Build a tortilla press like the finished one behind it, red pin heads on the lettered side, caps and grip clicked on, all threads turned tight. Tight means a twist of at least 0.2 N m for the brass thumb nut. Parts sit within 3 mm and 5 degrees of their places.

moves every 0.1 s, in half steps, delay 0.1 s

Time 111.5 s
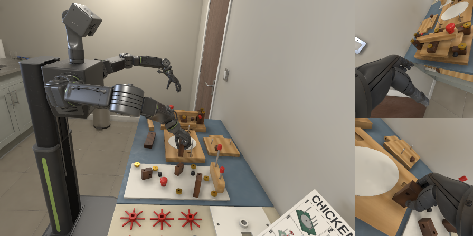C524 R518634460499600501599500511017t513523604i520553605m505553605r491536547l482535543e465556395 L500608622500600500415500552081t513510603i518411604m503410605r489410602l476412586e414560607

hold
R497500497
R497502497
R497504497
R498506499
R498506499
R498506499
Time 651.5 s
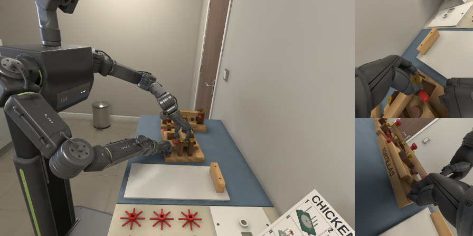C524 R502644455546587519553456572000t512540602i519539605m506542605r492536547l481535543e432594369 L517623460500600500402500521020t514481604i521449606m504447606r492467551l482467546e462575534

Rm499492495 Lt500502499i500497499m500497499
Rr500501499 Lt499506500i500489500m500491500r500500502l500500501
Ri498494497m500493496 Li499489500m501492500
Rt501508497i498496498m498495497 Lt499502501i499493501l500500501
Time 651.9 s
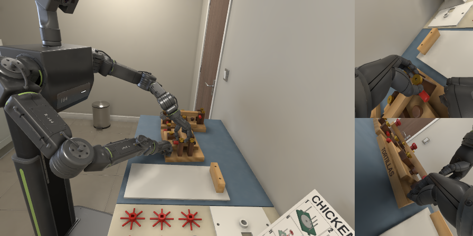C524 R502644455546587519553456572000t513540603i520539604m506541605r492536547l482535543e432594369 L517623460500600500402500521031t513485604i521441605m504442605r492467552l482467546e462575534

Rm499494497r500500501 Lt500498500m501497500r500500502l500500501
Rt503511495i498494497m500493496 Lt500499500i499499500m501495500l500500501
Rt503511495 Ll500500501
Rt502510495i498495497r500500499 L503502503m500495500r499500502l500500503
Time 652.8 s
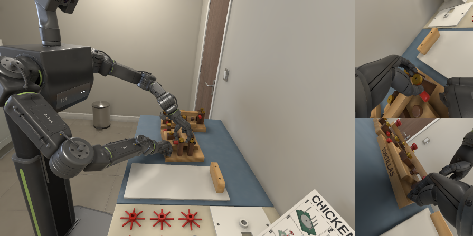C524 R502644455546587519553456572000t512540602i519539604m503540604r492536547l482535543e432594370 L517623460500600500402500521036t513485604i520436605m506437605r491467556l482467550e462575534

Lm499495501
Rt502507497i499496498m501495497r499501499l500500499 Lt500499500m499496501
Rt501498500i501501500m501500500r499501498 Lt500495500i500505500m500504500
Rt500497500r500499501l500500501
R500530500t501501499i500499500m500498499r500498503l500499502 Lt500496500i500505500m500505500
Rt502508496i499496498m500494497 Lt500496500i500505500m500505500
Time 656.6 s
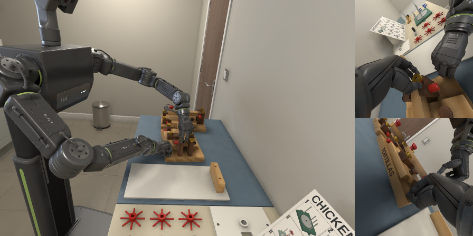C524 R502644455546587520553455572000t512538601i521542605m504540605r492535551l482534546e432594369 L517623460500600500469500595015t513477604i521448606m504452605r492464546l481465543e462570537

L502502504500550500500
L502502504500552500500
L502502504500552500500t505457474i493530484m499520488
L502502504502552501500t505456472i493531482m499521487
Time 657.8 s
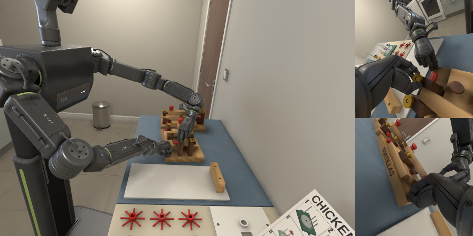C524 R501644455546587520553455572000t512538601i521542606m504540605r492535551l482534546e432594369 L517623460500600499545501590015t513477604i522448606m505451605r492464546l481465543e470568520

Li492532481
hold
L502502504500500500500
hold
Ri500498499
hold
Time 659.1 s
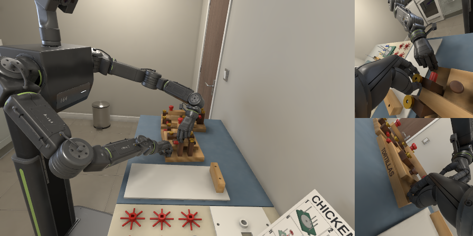C524 R502644455546587520553455572000t512538601i521542605m504540605r492535551l482534546e432594369 L517623460500600499546501589015t512477604i521448606m505451605r492464546l481465543e471568520

Lt500501500i500499500m499500500e503488500
Lt500501500i499499500m498500500
Lt500502500i499499500m499499500
Lt500502499i499499499m500499499e504488501
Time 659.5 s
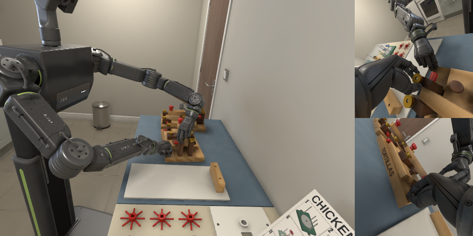C524 R502644455546587520553455572000t512538601i521542605m504540605r492535551l482534546e432594369 L517623460500600499545501589019t512479604i522445606m505448606r492464546l481465543e471567520

Lt500505500i499495499m500494499r500501501l500500501
Lt500508500i498490499m500488499r500502505l501502504
Lt501505501i498490499m500487499r500501504l500501503
Li499496500m500494500r500502504l501502504
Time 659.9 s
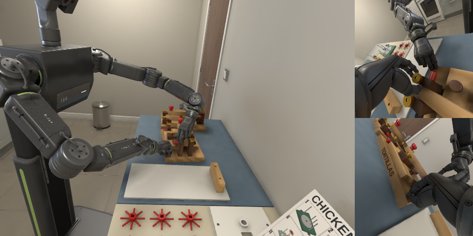C524 R502644455546587520553455572000t512538601i521542605m504540605r492535551l482534546e432594369 L517623460499600500545501589030t512483604i521440605m505441605r492465548l482465544e471565520

Lr500501504l500501503
Lt500499500i500502500m500502501l501501503
L500500503500488500500r500499503
L499502504500466500500r500500502l500500501
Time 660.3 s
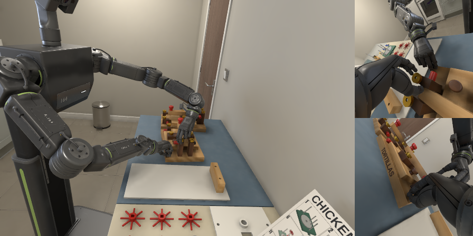C524 R502644455546587520553455572000t512538601i520542605m504540605r492535551l482534546e432594369 L517623460499600500545501589038t513486604i520435605m505435605r492467554l482467549e471565520

L499502504500446500500l500500501
L499502504500434500500
L500502503500430500500
L500502503498428499500e478480555
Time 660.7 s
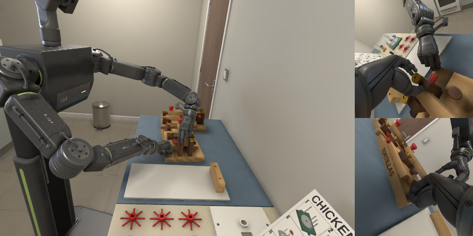C524 R502644455546587520553455572000t512538601i520542605m504540605r492535551l482534546e432594369 L517623461500600500522500598036t513485604i520436605m505436606r492467555l482467550e469565527

L502500501498428499500
L500500503497428500500
L502500501499430502500
L502502501499430502500
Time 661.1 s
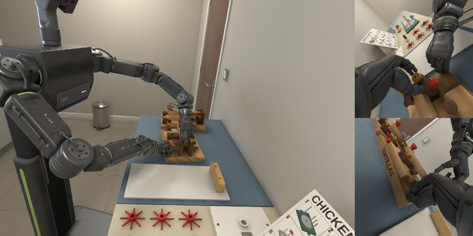C524 R502644455546587520553456572000t512538601i520542605m504540605r492535551l482534546e432594369 L517623461500600501481499598036t513485604i520436605m505436606r492467555l482467550e466561535

L502502501499430502500
L502500501498428499500
L500500500498428499500
Ri499498499 L503500500498428499500
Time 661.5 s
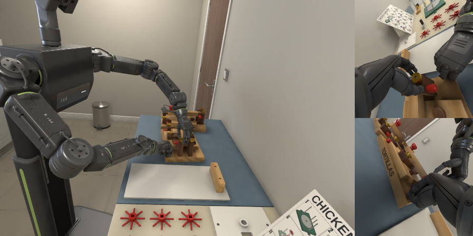C524 R502644455546587520553456572000t512538601i520542605m504540605r492535551l482534546e432594369 L517624461500600501445499583036t513485604i520436605m505436606r492467555l482467550e464558539

L503500500498428499500
L504500501498428499500
Ri500498500 L504500501498428499500e508518481
L504500501498428499500
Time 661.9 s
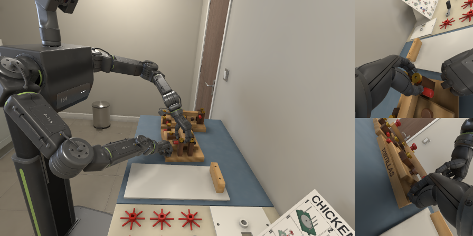C524 R501644455546587520553456572000t512538601i520542605m504540605r492535551l482534546e432594369 L517623461500600500416500555036t513485604i520436605m505436606r492467555l482467550e464560538

L504502501500440500500
L503502500500462500500
Rt500505498i499495498m500498499 L503502503500482500500
Rt501511496i498492497m499495497r500500499l500500499 Lm500499500
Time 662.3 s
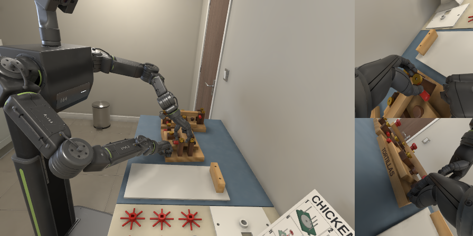C524 R501644455546587520553456572000t512538601i520542605m504541605r492535551l482534546e432594369 L517623460501600500403501523036t513485604i520436605m505437605r492467555l482467550e466563535

Rt501512495i497491496m500494496r500500498l500500498
hold
Rt502510496r500501498l500501498 Lt500497500i500502500m500503500
Rt502510496 Lt500495500i500505500m500505500
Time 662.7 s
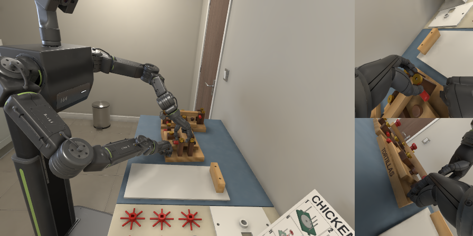C524 R501644455546587520553455572000t512540601i520541605m503539604r492535549l482534544e432594369 L517623461501600500402501520036t513485604i520436605m505437605r492467555l482467550e466563534

Rt502510496r499501498 Lm500505500
Rt503511496m502494496 Lt500496500i500504500m500505500
Rt502506498i499494498m501496498r500501498l500501499 L502502501t500496500i500504500m500505500
Rt500497501i500498500m501500500 Lt500496500i500504500m500505500
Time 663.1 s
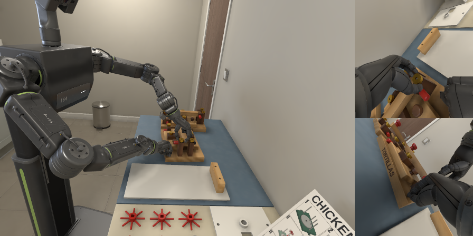C524 R501644455546587520553456572000t512541601i520541605m504540604r491536547l482535543e432594369 L517623461501600500402501520026t513480604i520441605m505442605r492467555l482467550e466563534

Rt499497500i500499499r500500501l501500500 Lt500496500i500504500m500505500
Rt499497500m500501500r500499502l501499502 Lt500501500i500504500m500505500
Rt500504499i499496499m500497499r500499503l501498503 Li500505500m500501500
Rt501511496i498493497m499494497l500499502 Lt501488497i499504499m500505498
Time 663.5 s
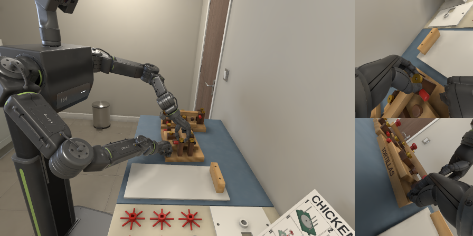C524 R502644455546587520553456572000t513539602i520541605m505540604r492536547l482535543e432594369 L517623461501600500402501520020t512479605i520445605m506447606r492467555l482467550e466563534

Rt501512495r500500499l500500499 Lt504467487i498513495m499514493r500500498l500500498
Rm500494496 Lt506456475i496521490m498522487l501500498
Rt502510496i497492496r500501498 Li497522490r500500497
Rm502495497 Lt507458475i499524489m498522487l501500498
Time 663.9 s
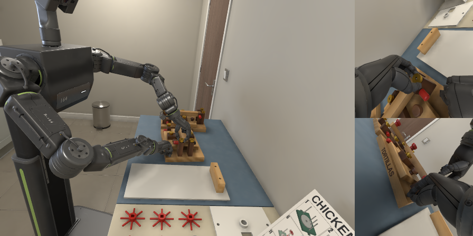C524 R502644455546587520553456572000t512542601i520541605m502539604r492535548l482535544e432594369 L517623461501600500402501520016t512476604i517446605m505449605r492467554l482467549e466563534

Lt505457474i503525489r500500498
Lt504456471i501526487r500500498l500500498
Lt505454468i498527486m498522486r500500498l500500498
Rt500501499i499496499m500498499r499501498l500501499 Lt505454468m498522486r500500498
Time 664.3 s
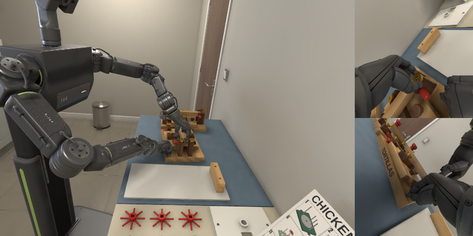C524 R502644455546587520553456572000t513543601i520541605m505539604r492536547l482535543e432594369 L517623461500600500402501520015t514476604i519446605m505451604r492467552l483467547e466563535

Rt499495501i500499500m500501500r500500499 Li495526487r500500498l500500498
Rm500501501r500499501l500500501 L501500498500508500500r499499498l500499498
Rt498496501i500499500r500499503l501499502 L501500498500524500500
Rt498497500r500499503l501499503 L502500501499538502500
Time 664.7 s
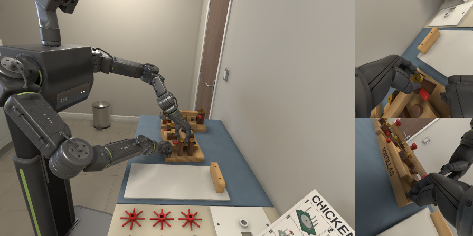C524 R502644455546587520553456572000t513540602i520541605m505539604r492536547l482535542e432594369 L517623461501600500402501521014t509475604i521448605m505450605r492467549l482467544e466563535

Rt498497500i501500500m500502501r500499502 L502500501499548502500t513455469i494524488m498524485r500499499l500499499
Ri501500500r500499502 L500500500499550502500
Rm499502501 L500500500500552500500t520461473i493525487r500499499e496478515
Rt497497500i501501500 L494500501500552500500t515473480i493525487m498523486r500499499l500499500
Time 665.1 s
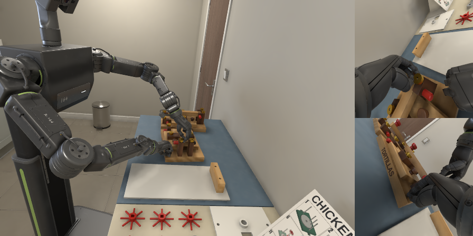C524 R502644455546587520553456572000t513539601i521541605m504538604r492535550l482534545e432594369 L518624461500600500410500543000t503456596i522450604m505454603r492465548l482466543e465561537

R499528502l500499501 L492500504500552500500
Ri501501500m500503501 L492502506500550500500i495524487m498526484r500499499
R500528503t497496501 L495500509500550500500t511480484i495524487m497529481
L500500513500550500500t508486489
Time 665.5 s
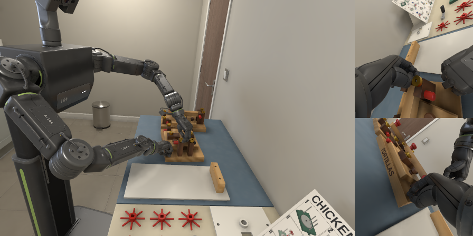C524 R502644455546587520553455572000t513539600i522543606m504538604r492534551l482534546e432594369 L517623459500600500426501568000t510445591i520454604m506450606r492464547l482465543e465558538

L500500513499550502500i495522488
Ri499497499 L501500514499536502500t508486489
Rt497497501i498495499 Lm497529481
R502528501 Lt508485488i495521488m497530481
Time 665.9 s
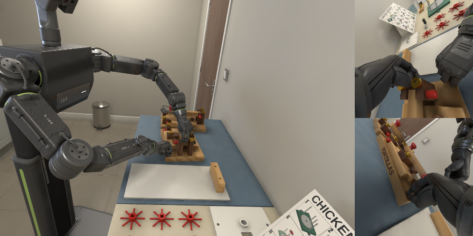C524 R501644455546587520553455572000t513539600i523546606m504539604r492534551l482533546e432594369 L517623459500600499447501585000t511444591i520457604m506451606r492464547l482465543e465557538

Li495520488
R503528503i497494498 Lt507491493i496516491m497527484r500499498l500499498
R503530503 Lt506496498i497513493m497524487
Lt505503502i498510495m498520490
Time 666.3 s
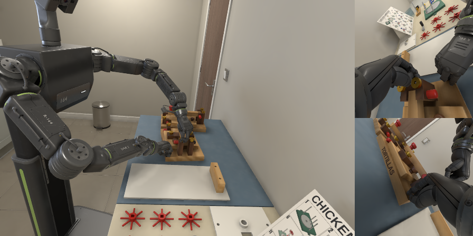C524 R501644455546587520553455572000t513539600i522546607m504539604r492534551l482533546e432595369 L517623459500600499450501586000t511444592i519458604m506450607r492464546l482464542e465557538

Lt504509506i499506498m498516493r499499498l499499499
Ri498493498 Lt503515508i499502499m498512495
Lt502518509i498499500m498508496r500499500l500501500
L503502505500500500500i499500500m499508496r500500503l501502502
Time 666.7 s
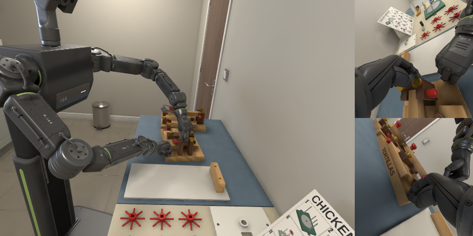C524 R501644455546586521553455572000t513539600i521546607m504539604r492534551l482533546e432595370 L517623460500600499450501586000t511450596i521456605m506450608r491463544l480463541e465557538

L503504505r500501504l502502503
Li499501500r500502504l501502504
Lr500501503l501501503
hold
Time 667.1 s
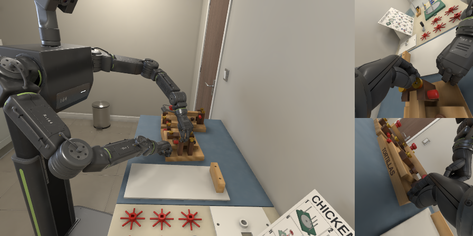C524 R501645455546586520553455572000t513539600i521545606m504539604r492534551l482533546e432595370 L517622459501600499450502587000t511453597i520455605m505450608r491464548l482466544e465557538

Rt498502500i498492497m500499500 L501506508t504499501i498508497m499515492r500500502l501500501
Rt499508497i497488495m500497498r500501499l500501499 L501500508t506483489i496517491m498524485r500500501
Rt500511496i497487495m500496497r500501498l500501498 L501494508t509473477i494523486m497530478r500500499l500500499
L502486507r500500498
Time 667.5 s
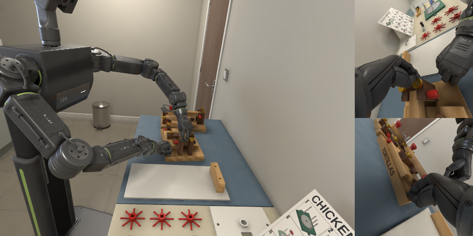C524 R501644455546586521552455572000t513541600i521545606m504538603r492535550l482534546e432595370 L517622459501600499450501587000t511451597i519457604m505451608r492465550l482466546e465557538

Rt500508497m500496498r500501498l500501498 L504480508m497531478l500500498
Rr500501498 L502480510t508479481i495517488r500499498l500499499
Rm501497499 L504484508t507480483i495516489l500499499
Rt501506498i495488495 L502492504i497512492m498520486l500499499
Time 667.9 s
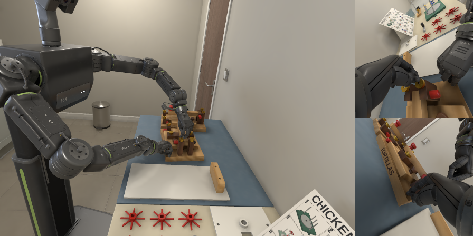C524 R502644455546586520553455572000t513545599i522544606m503536602r492536548l481535543e432595370 L517619460501600499450501586000t513444593i518466600m504467599r492464548l482466544e465556539

Rt501503499i496490496m501499499r500500499l500500499 Lt506484486m499507496r500500499
R501530498t499495502i497495498m501503501r500501498l500501498 Lt505484486
Rt499493503i498495499m501504502r499500500l501500500 Lt504488491i498510494m498504498r500499498l500499499
Rr500499502l501499502 Lt502493497i500507496m498502499l500499498
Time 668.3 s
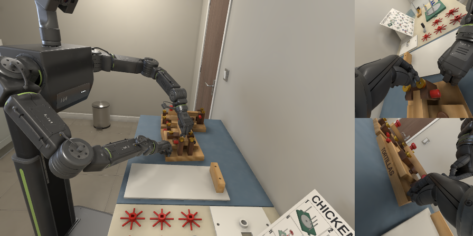C524 R501644456546587520553455572000t514544600i521545606m504537602r492537546l481536542e432595370 L517618460500600499450501586000t513443592i518465600m504472596r492464547l482465543e465555539

Rt498494502r500499503 Lt500499502i501503498m498499501r500499498
Ri499495498r500499503l500499502 Lt499505506i503501499m499495503
Rl500499502 L503500500t497509507i503500499m498495503
Rt498495501i499496499 L503496497t495520510i503492501m498486505r499500502l501502502
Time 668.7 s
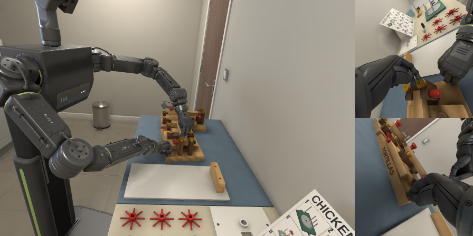C524 R501644456546587520553455572000t514542601i521544606m505537603r492535550l482534545e432595370 L517619460500600499450501586000t513444596i520463601m504468599r492463545l481464541e465555539

L503494497t497533510i504480503m498475505r500503507l501503507
Rt497495501i499497499 Lt498532507i503478502m498474503r500503507
Rm500503502 L503498500498502499500t497528504i501481501m499480502
Rt497495501 Lt499514500i499490500m500490500r500500502
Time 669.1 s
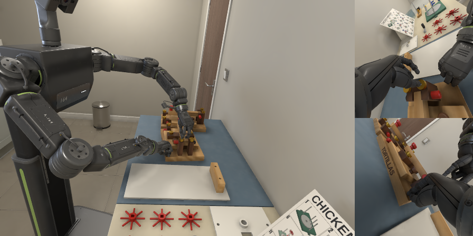C524 R501644455546587520553455572000t514541600i521545606m505537603r491535550l482534546e432595370 L517618460500600499450501586020t510475607i524443603m501442604r492466552l482467547e465555539

Ri500497499 L502502501500500500500t501507499i498495501m501496500r500500502l500500501
Rt497495501m500504502 L502502501m502499500l500500501
Li498500501r500500502l500500501
Lt501500499m502500500r500500502l500500501
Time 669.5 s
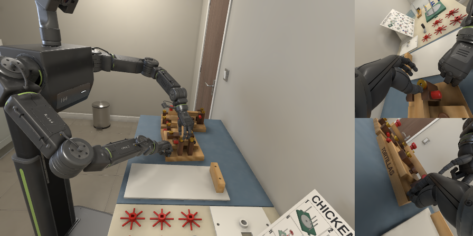C524 R501644456546587520553455572000t514540600i522544606m504536603r491535550l482534546e432594370 L517618460501600499450501587036t510485606i522436604m503436604r492466554l482467548e465555539

Lt501500499l500500501
hold
Ri500498500 Lt501500500i499500501m501500501
L502502501500492500500t501500500m501500501
L503502503500484500500
L502504504500470500500
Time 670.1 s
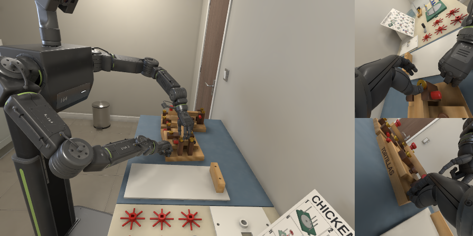C524 R501644455546587520553455572000t514540600i522545606m504536602r491535550l482534546e432594370 L517618459501600499448501586036t512485605i520436605m505436605r492466555l482467550e465555539

Rm499505503 L502504507499456502500
L501506508499444502500
Rt497495501 L501506508500436500500
Ri499496499m500504502 L502506507500434500500
